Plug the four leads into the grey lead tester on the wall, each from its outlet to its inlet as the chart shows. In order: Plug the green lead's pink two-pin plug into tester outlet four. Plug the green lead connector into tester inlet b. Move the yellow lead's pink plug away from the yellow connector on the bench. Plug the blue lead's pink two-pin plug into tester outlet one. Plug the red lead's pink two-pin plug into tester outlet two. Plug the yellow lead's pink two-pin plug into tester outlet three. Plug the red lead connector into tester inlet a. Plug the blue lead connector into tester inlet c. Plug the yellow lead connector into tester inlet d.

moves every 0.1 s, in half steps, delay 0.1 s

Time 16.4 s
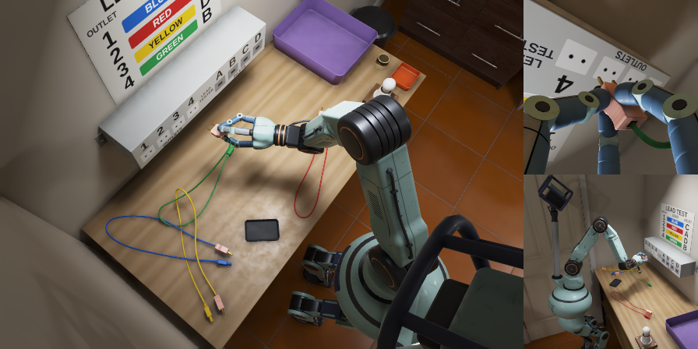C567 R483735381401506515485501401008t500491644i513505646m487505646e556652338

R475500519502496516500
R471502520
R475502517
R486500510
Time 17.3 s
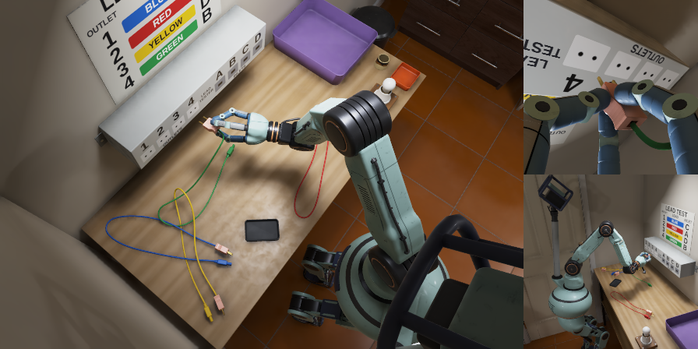C567 R477735386401498513487501401008t500491644i513505646m487505646e552657342

R481502520498506498500
R483500518500508500500
R486500514500506500500
R490500511500504498500
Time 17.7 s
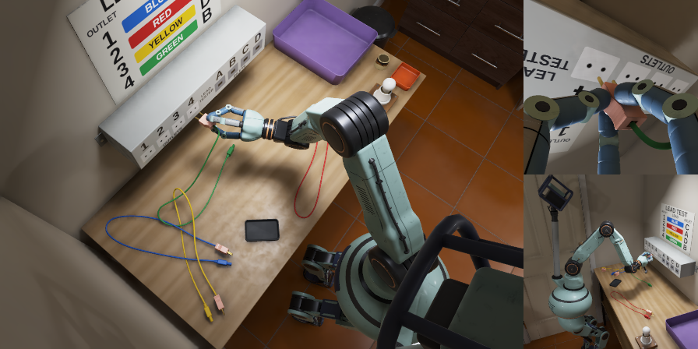C567 R473735390402499518482500402008t500491644i513505646m487505646e551658342

R495500505
hold
Rt500519488i467487476m532485476
hold
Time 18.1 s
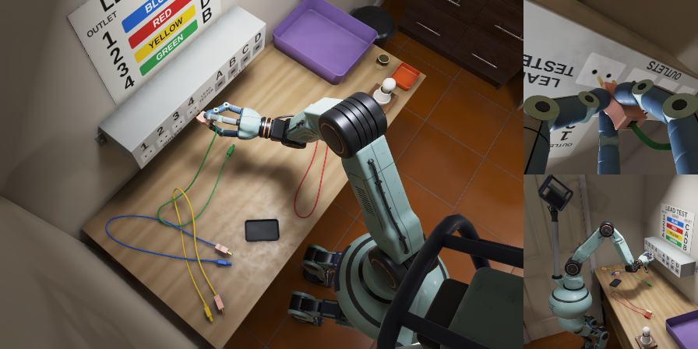C567 R472735391402500519481501402008t500491644i513505646m487505646e550658341

R500500502
R497500504500500502500
R495500507
R493500509
R491500507
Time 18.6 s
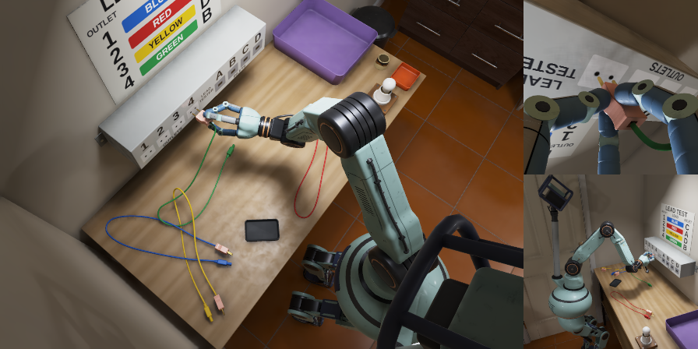C567 R471735392402499519481500402008t500491644i513505646m487505646e550659342

R491502507
R491502507
R493500507
R493500507
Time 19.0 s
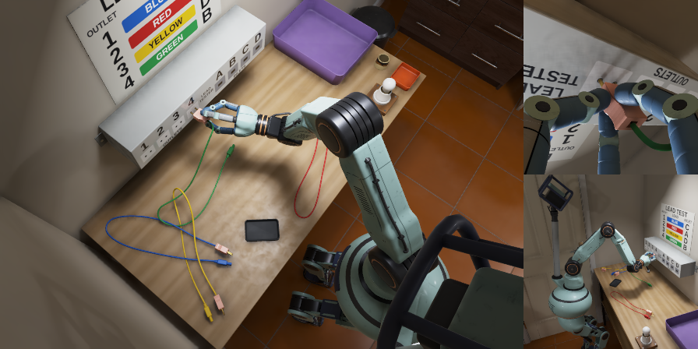C567 R470735393402499519481500402008t500491644i513505646m487505646e549660343

R489500508500502500500
R487500508
R484500510
R484500510
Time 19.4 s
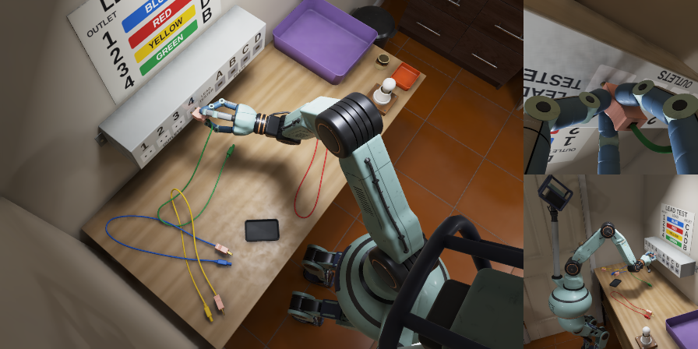C567 R468735395402499519481500402008t500492644i513506646m487505646e549660343

R486498510
R498500500
hold
R498500498t500516490i467485475m533486475
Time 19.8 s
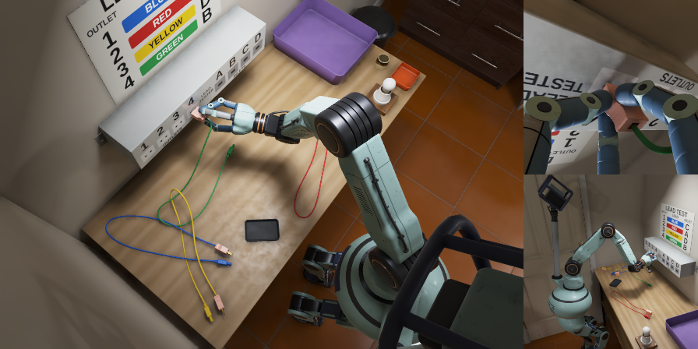C567 R468735395402499519481500402007t500493644i513506646m487505646e549660343

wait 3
Rt500509496i482492490m519493490
Rt500501500i499500500m501500500
Rt500498500i502501500m498501500
Rt500496500i503502500m497502500
Rt500492500i504503499m496503499
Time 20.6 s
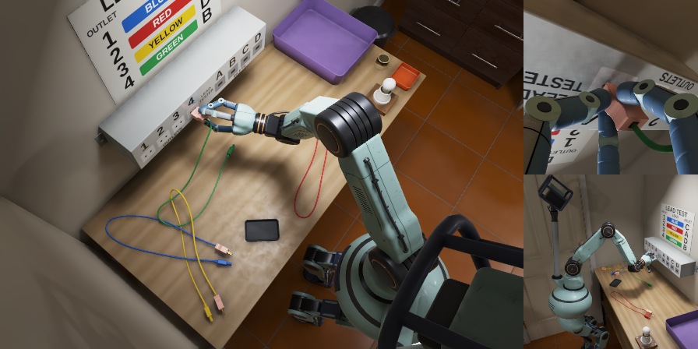C567 R468735395402499519481500402012t500491644i515506647m485506647e549660343

Rt500489501i504504500m496505500
Rt500491501i503504500m498504500
Rt500495502i501502501
R503500494500504500500
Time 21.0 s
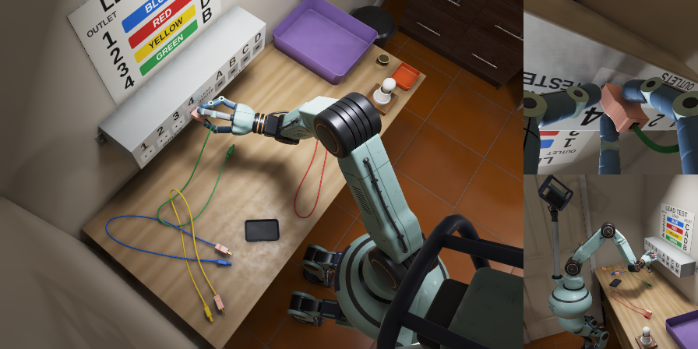C567 R468735395402499519481500402026t500480645i519510646m482510646e549660343

R508498485500512500500i499500500
R512498475500522500500
R517500468498530500500
R517500466509532493500
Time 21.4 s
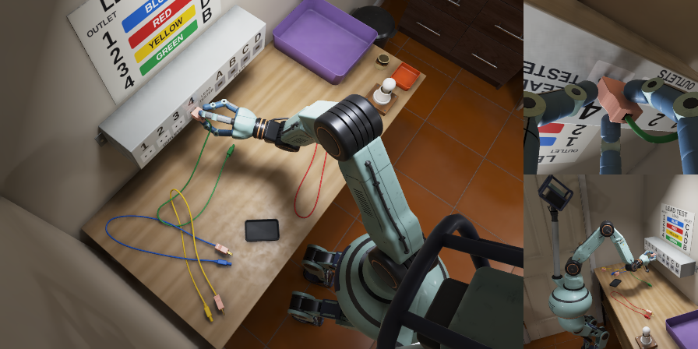C567 R470735391405499531469500405026t500479647i518510646m482511646e547656336

R514498472529530480500
R509498481549524467500
R504500488565518455500
R499500494572512450500
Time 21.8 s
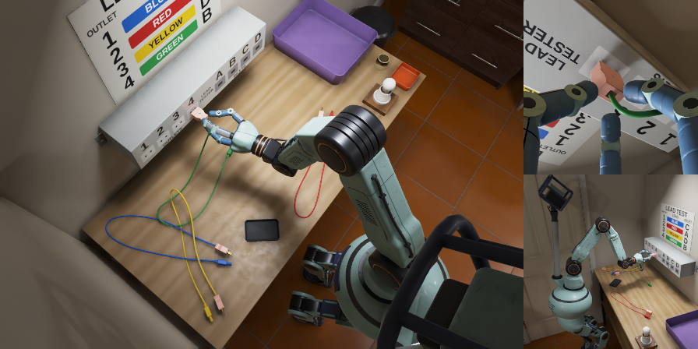C567 R473735387414504551454539420026t500479647i518511646m482511646e547651327

R499500496570506449500
R498498498559504456500t500505500i496498500m504498500
R498500500550504465500
R498500500534502477500t500505500i496498500
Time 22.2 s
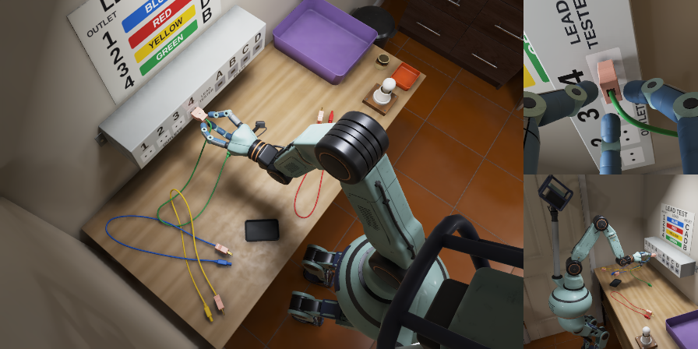C567 R473735386418506557472582450020t500483647i516509647m484509646e546650324

Rt500505500i496498500m504498500
R500500500t500505500i496498500m504498500
R500500500500500500500t500505500i496497500m504498500
R500500500t500505500i496497500m504497500
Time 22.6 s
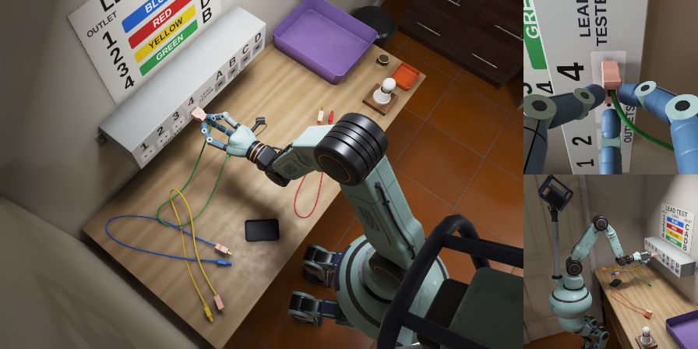C567 R473735386419506558475586456011t500488647i512507647m488508646e546650324

Rt500505500i496497500m504497500
Rt500505500i495497500m504497500
R500500500t500506500i495497500m504498500
Rt500507499i494497499m504498500
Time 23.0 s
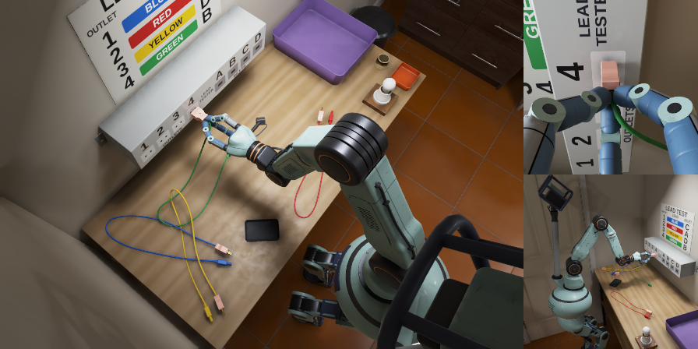C567 R473735386419506558475586456003t500492648i509506648m492505647e546650324

Rt500508499i498499499m505497500
Rt500503498m506496499
Rm507496499
Rt500507497i494495497m505497497
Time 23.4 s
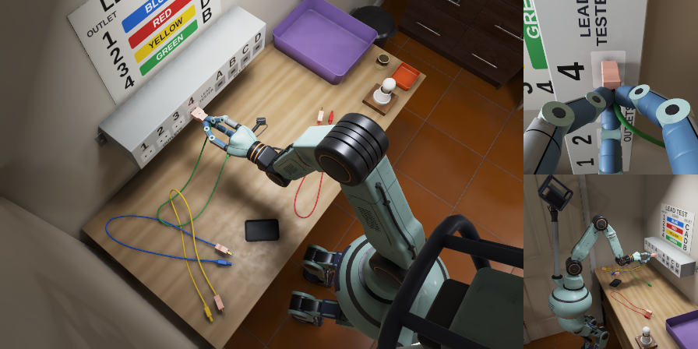C567 R473735386419506558475586456002t500494649i510507648m493504648e546650324

Rt500512495i488493494m510494494
Rt500515493i483490490m514492490
Rt500516491i482489488m517490488
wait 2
R495502503t500515492i482488489
R493502505
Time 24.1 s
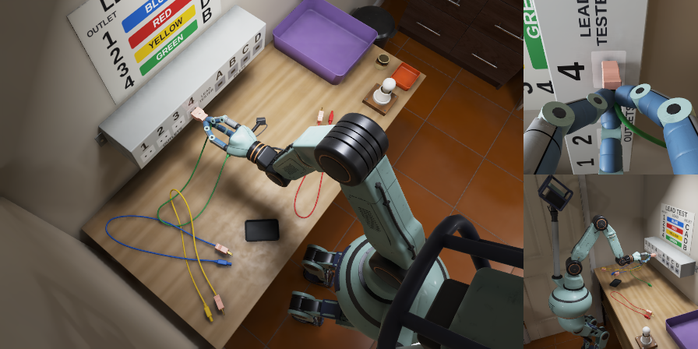C567 R473735386419506558475586456000t500496648i510507648m494504648e546650324

R489500508
R486500510
R484500512
R482500514
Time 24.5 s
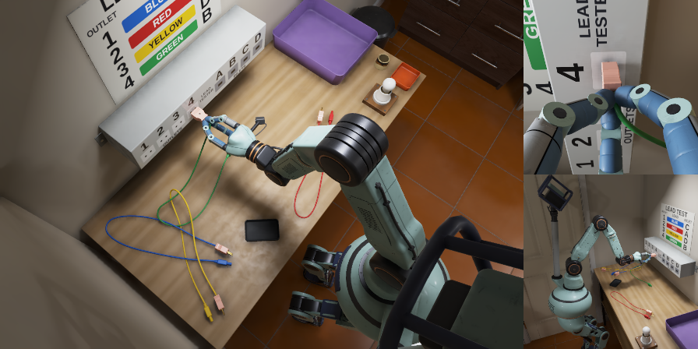C567 R472734386419506558475586456000t500496648i510507648m493504648e546650324

R479502517
R477502519
R473502520
R471502522
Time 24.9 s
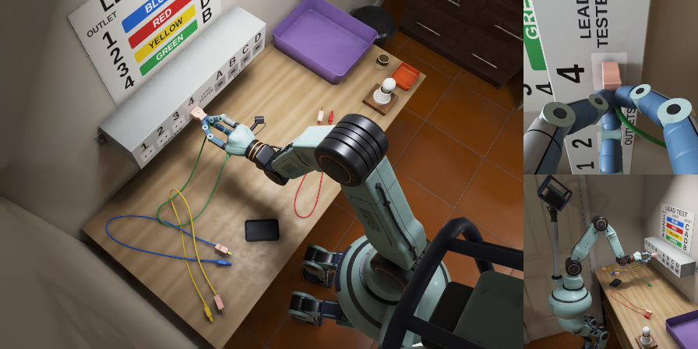C567 R471734387419506558475586456000t500497647i509507648m493505648e545651325

R495504503
R495502503
Rm517490489
hold
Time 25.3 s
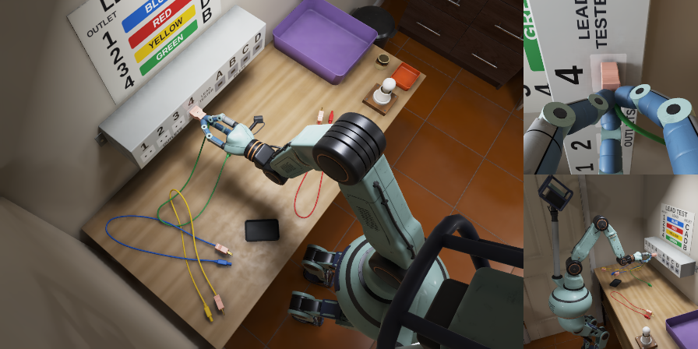C567 R471734387419506558475586456000t500497648i510507648m493504648e546651325

hold
hold
R493502505
R498502502
hold
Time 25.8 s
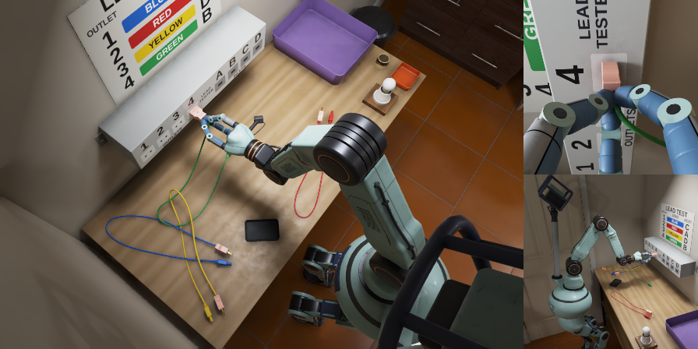C567 R471735387419506558475586456000t500497648i510507648m493504648e546651325

hold
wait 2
R498500502
hold
R498502502
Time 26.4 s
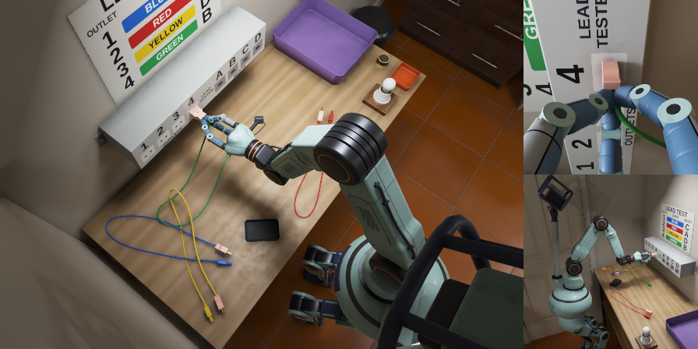C567 R472734387419506558475586456000t500497648i510507648m493504648e546650324

hold
Rt500513493i483489490m516490490
R495502503t500506495i489492493m510494493
R493500505t500495498i498498497m500500497
R493500505t500489499i503501499m494503499
Rt500489499i504502499m493504499
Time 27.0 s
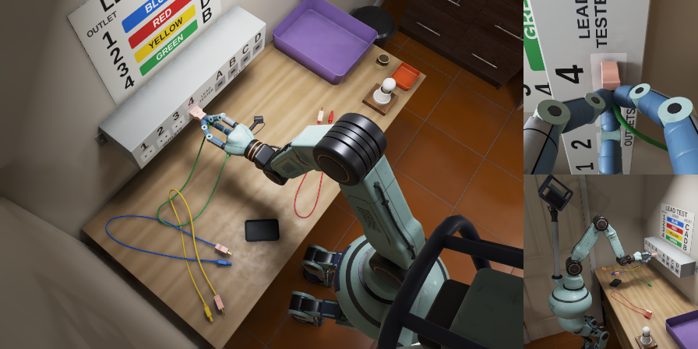C567 R471735387419506558475586456003t500493645i510506646m492505646e546651325

Rt500488501i504503500
Rt500494501i503501500m497502500
Rt500499501
Ri501500501
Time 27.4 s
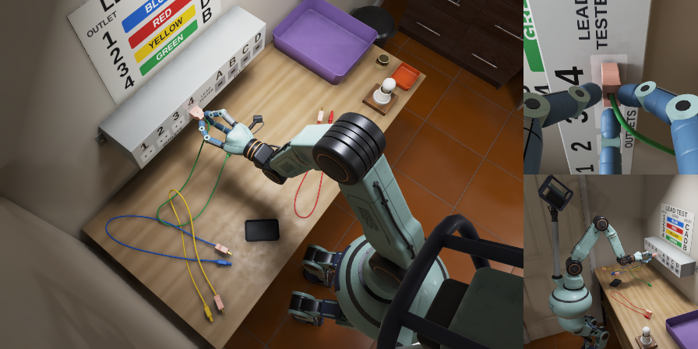C567 R471735388419506558475586456016t500483647i514508647m486508646e545651325

Rt500502500
R505500497t500494500i506504501m494504501
R516498490i506504500
R529490484498500498500i505503500m495503500
R541476480497500495500
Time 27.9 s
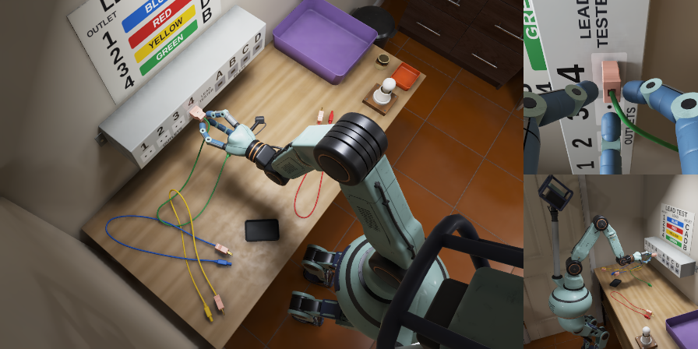C567 R474734386419507558476586455028t500478647i519511647m481511647e547649323

R548464479491500491500
R539460479479496481500
R524464475467494473500
R505474468460496466500
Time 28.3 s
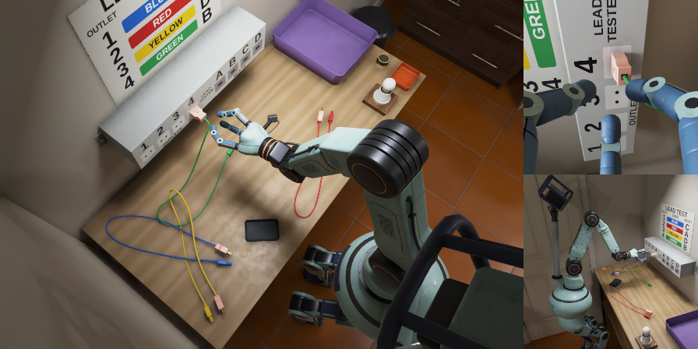C567 R482726380420530552490579440029t500477647i520511647m481512646e563637311

R485490465457502463500
R474504472463508462500
R469512475469512465500
R465522479471518463500
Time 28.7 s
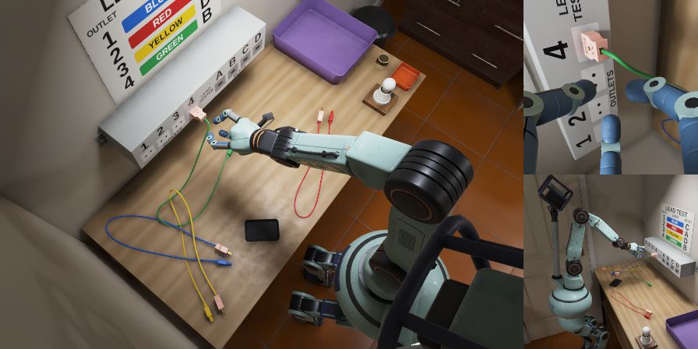C567 R477727374433559545504563423029t500477647i520511647m481512646e570633302

R458534482475526460500
R454552485482532459500
R458564496490540460500
R469578506499544464500
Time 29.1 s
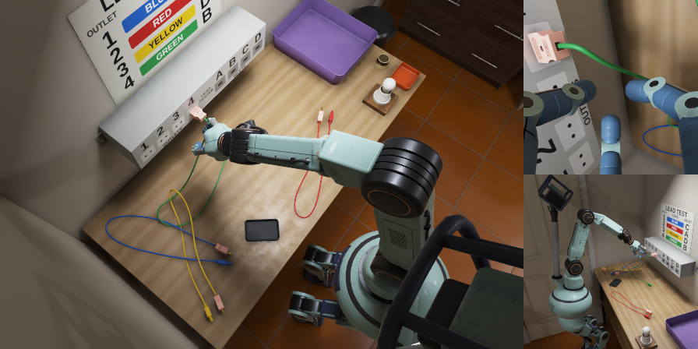C567 R469738371465581548501551414029t500477647i520511647m480512646e556639307

R481590518509546467500
R494600525516546470500
R506608529522546473500
R518608529527544478500
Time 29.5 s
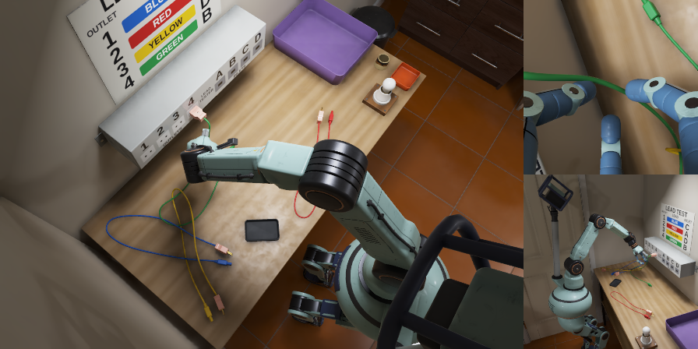C567 R468759377502579562485561422030t500477647i520511647m480512646e532657313

R530606529529542482500
R537596524527536484500
R536578517522528487500
R531558510516520490500
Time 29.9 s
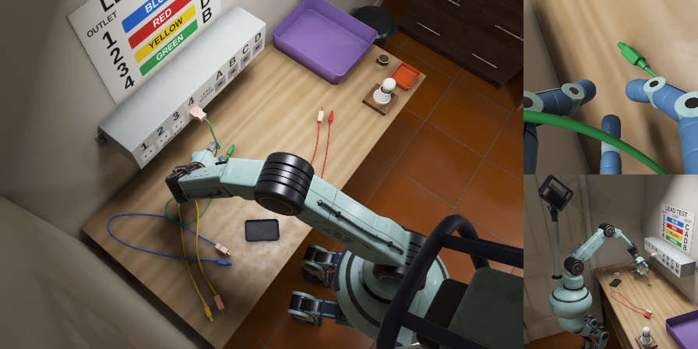C567 R477781383532562572475578443030t500477647i520511647m480512646e516678317

R523540505511514494500
R514522504507508497500
hold
R502502500
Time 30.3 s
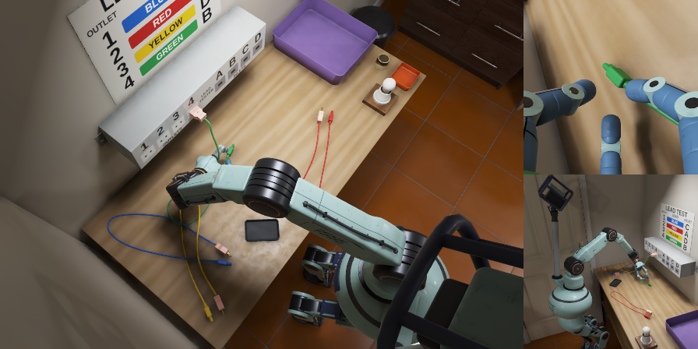C567 R480785383537559572474581448030t500477647i520511647m480512646e513684318

Rt500499499
hold
R501504504502498500500
R505510509504496499500
R510518518505492497500
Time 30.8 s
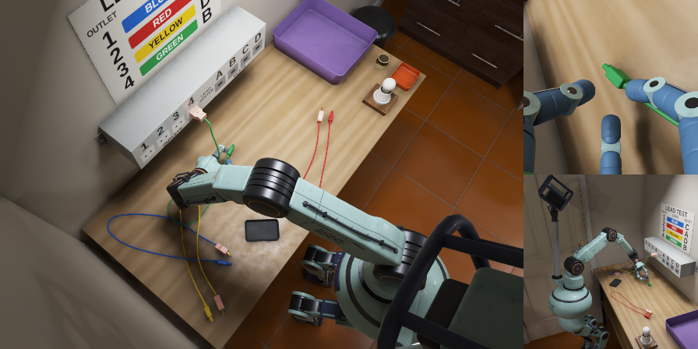C567 R480785384536558573474582448030t500476646i520511647m480512646e513685318

R513524524507490497500t500501500
R514528526507490497500t500501501
R512526526506492499500
R511522524
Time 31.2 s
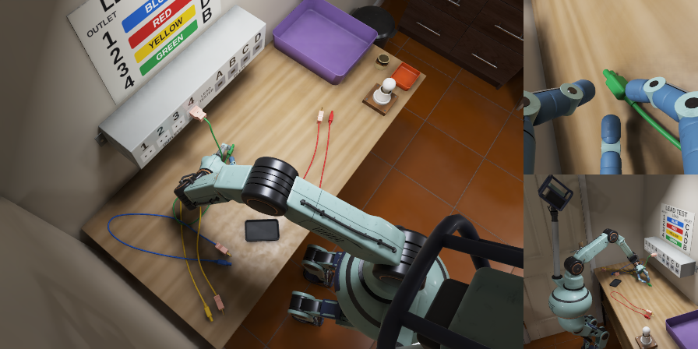C567 R483790389533554578480584450030t500477646i520511647m480512646e512688321

R509520520
R506514515
R505510509
R501506504
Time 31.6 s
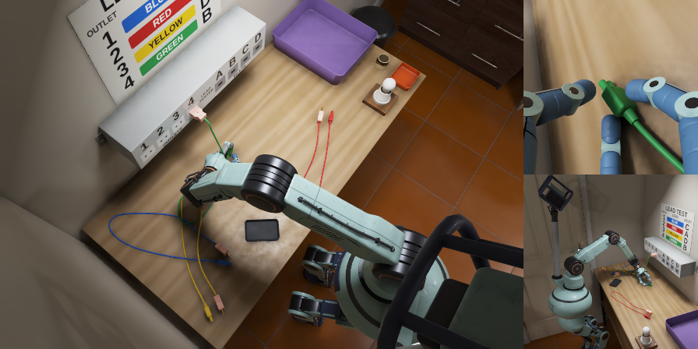C567 R484794393532553579480585451030t500477647i520511647m480512646e512691323

hold
hold
Rt500507500i494497500m505497501
Rt500512500i489494500m510494500
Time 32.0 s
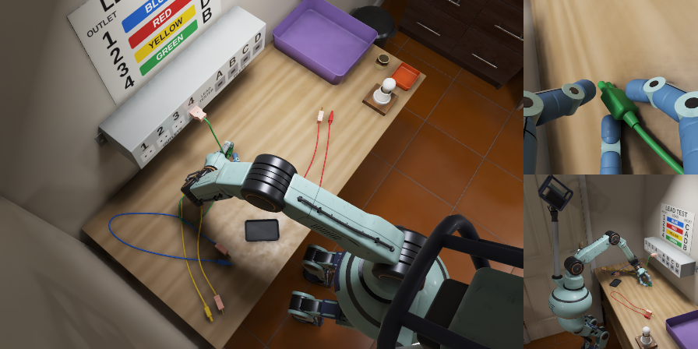C567 R484794393532553578480585451025t500480647i518510647m482511647e512691323

Rt500509500i492495500m508495500
Rt500508497i490494495m510494495
Rt500517491i478487485m522488486
Rt500525484i468482474m532483475
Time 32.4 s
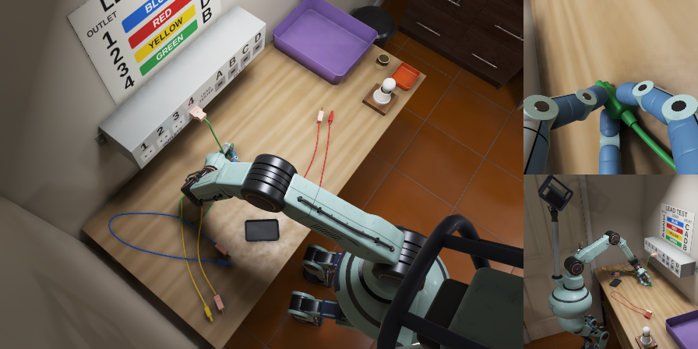C567 R484794393531553579480585451008t500491645i512505646m488505646e512691323

Rt500525484i466483473m533483473
Rt500522485i467484474
Rm532483474
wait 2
R502494500
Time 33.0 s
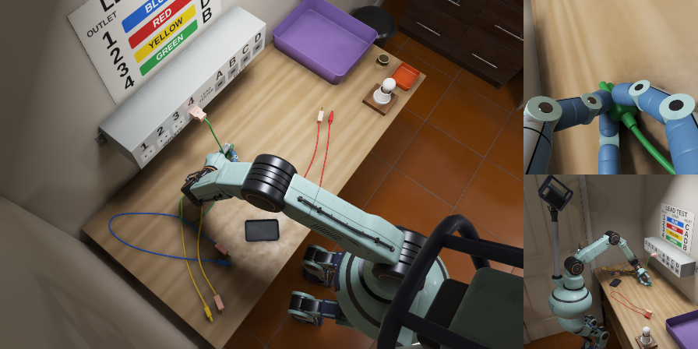C567 R484794393531553579480585451005t500494644i512503645m488505646e512691323

R504488499
R514484490
R525482479
R546482464
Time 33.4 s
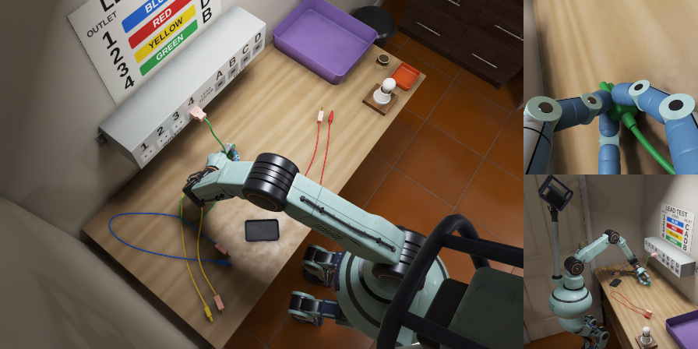C567 R487791391531553579480585451005t500494644i512503645m488505646e514686322

R566482449
R580486437500500498500
R589490432
R584490437495498503500
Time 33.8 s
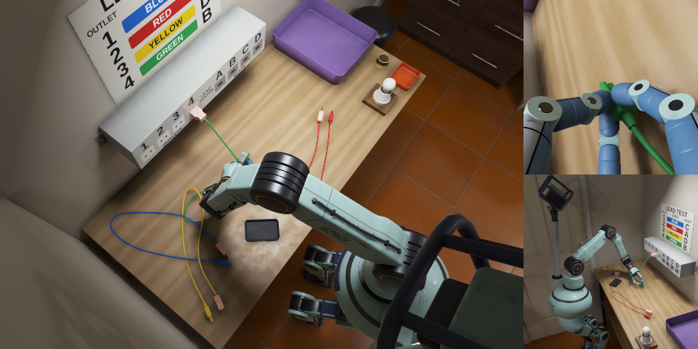C567 R503788379531553579481585450005t500494644i512503645m488505646e518675317

R572486452491496509500
R556470476480494515500
R542454500470492524500
R533440521467488534500
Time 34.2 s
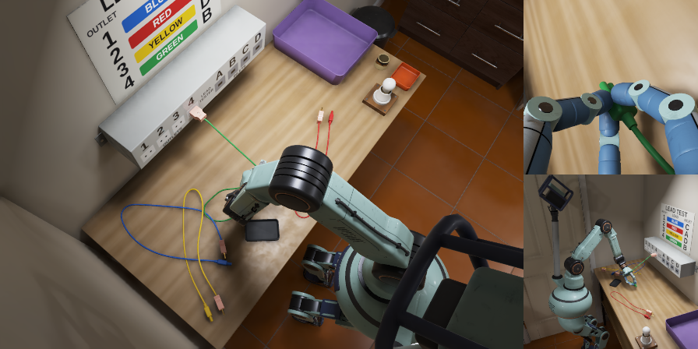C567 R514782373522568569475573436005t500494644i512503645m488505646e531658315

R525432534466486540500
R518432545469484544500
R511432552473482549500
R503430561478482551500
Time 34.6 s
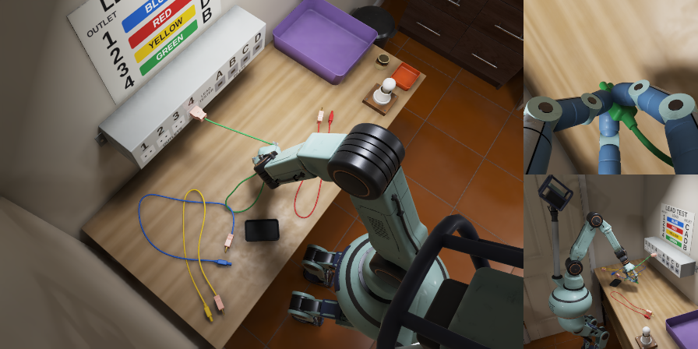C567 R517767382488586549466543416005t500494644i512502645m488505646e555642315

R501428567484482554500
R498426570488480557500
R497418578491480563500
R499420579497482566500
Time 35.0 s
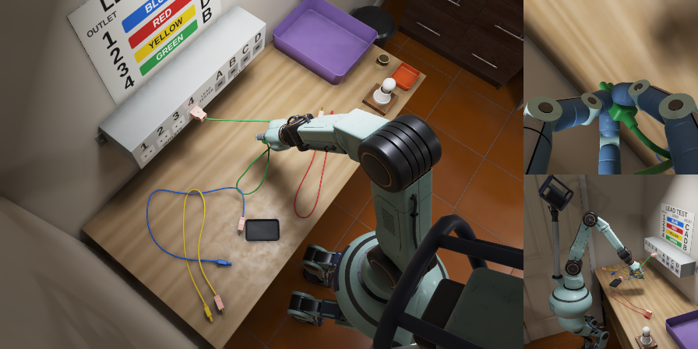C567 R513756394457582537466524409005t500494644i512502645m488506646e565639319

R503432575498484568500
R506442572500484571500
R501450567502484571500t500514490m530483475
R489458563502486567500i470494478m525484478
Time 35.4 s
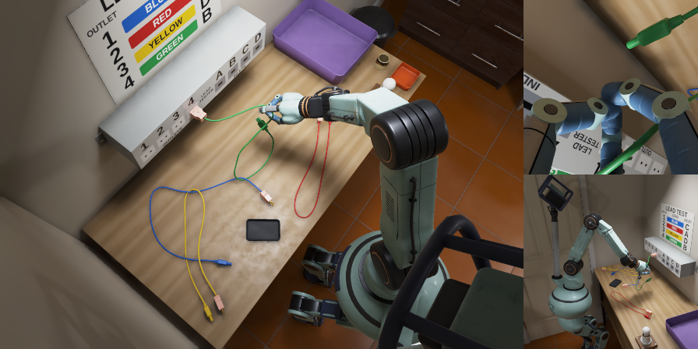C567 R512743408421554529470508405000t500501640i509495643m494505643e569643332

R486464557505486561500t500489507i500511504m497501503
R493480535504492539500t500497503i488504497m507495496
R500492516t500506497i477497487m519488486
R501496504t500490506i501505502m500499501
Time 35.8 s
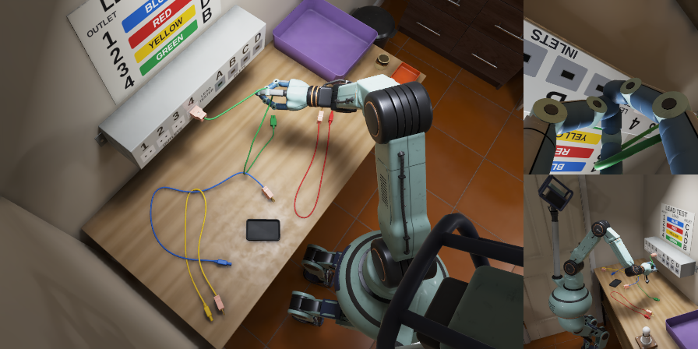C567 R509738415408530525475501403000t500500641i510496644m492506646e570651345

Rt500489506m499499501
R500500500500500500500
R500500500
Ri498503500
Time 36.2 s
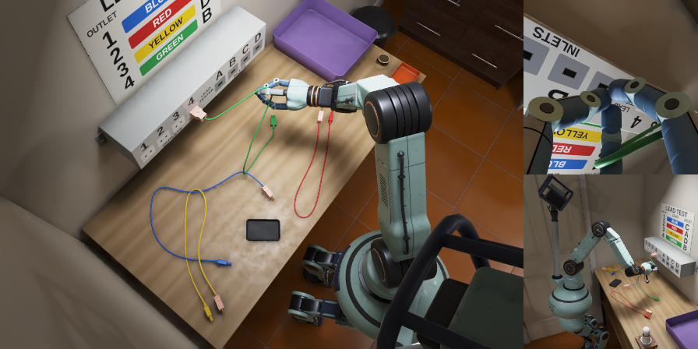C567 R509738415408530525474502403006t500490646i512500647m491506647e570651345

Rt500497500i499506500m498499500
R500506498497498493500t500486500i509511500m486506500
R501514492494494485500t500483500i513512500m480509499
R500522486491490478500m480510499
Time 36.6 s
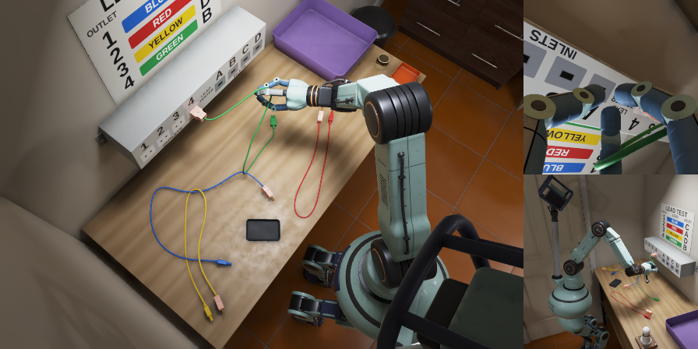C567 R509739414409535522476501403025t500479647i517509647m482510647e570650344

R498530484488488472500m485508498
R497534481486488468500m498502500
R497534481487486466500m504499501
R499534482487486466500m506498501
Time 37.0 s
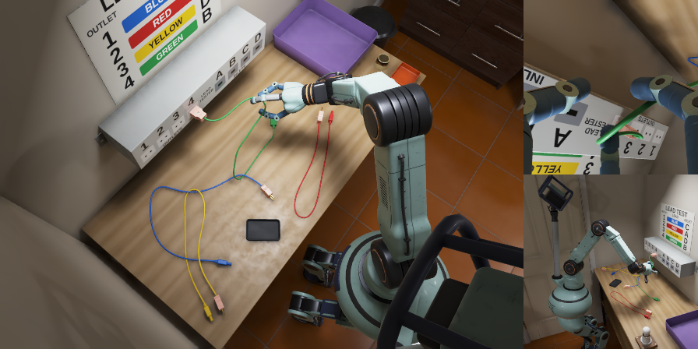C567 R509747409418556510486496401043t500472647i524514647m471516646e569650342

R499534482487488466500
R499532482487488466500
R499532482487486466500m501499500
R508516485490490472500
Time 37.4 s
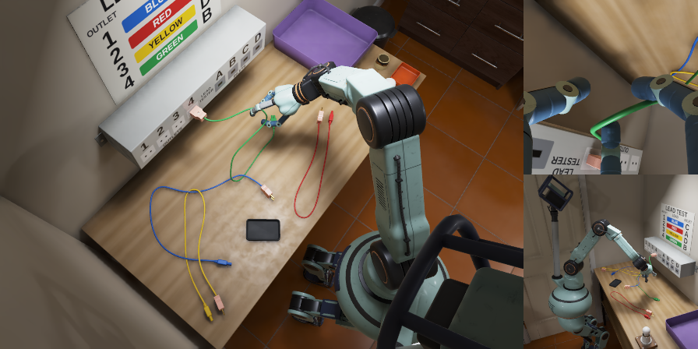C567 R509755405435576496493489401040t500472647i524514647m475514646e565651343

R520492489493496477500
R531470492497498481500
R537458493498498486500
R537458495498500488500
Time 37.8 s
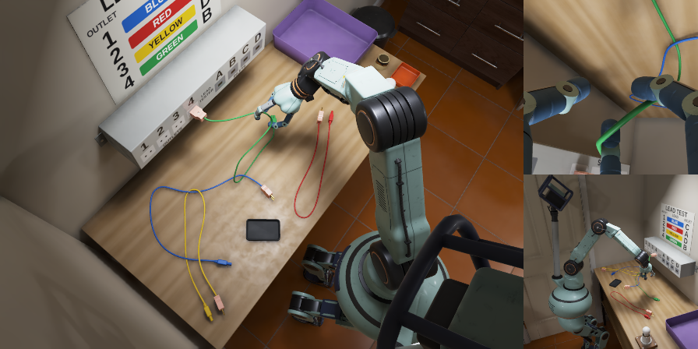C567 R517749403447584492494487401040t500472647i524514647m475514646e567648338

R531464496499500490500
R523474497499500492500
R516482498
R510490499498500498500
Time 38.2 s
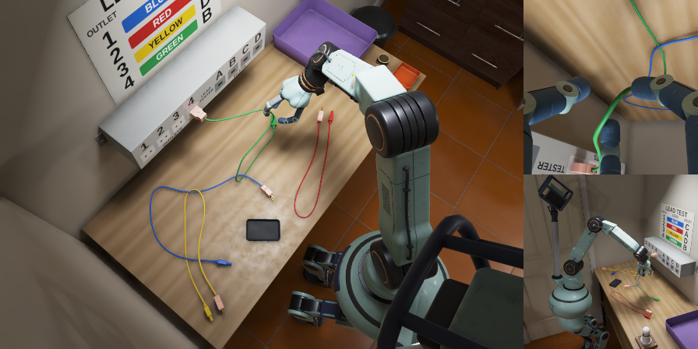C567 R522744403451587492492487401040t500472647i524514647m475514646e569645334

hold
hold
R498500500
hold
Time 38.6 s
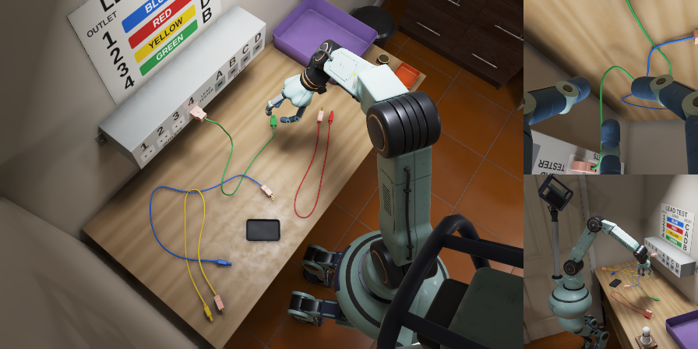C567 R522744402452587491493486401040t500472647i524514647m475514646e569645334

hold
hold
hold
hold
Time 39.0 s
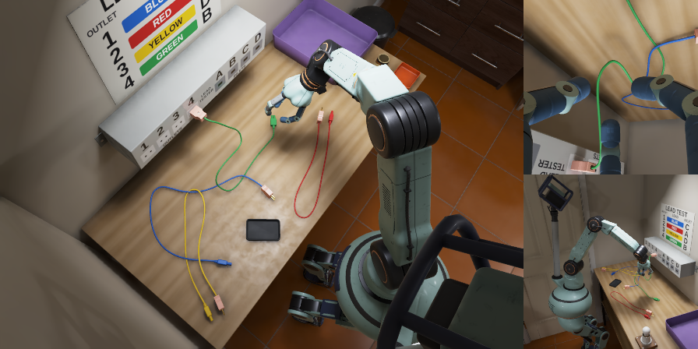C567 R522744402452587491493486401040t500472647i524514647m475514646e569645334

hold
hold
hold
hold
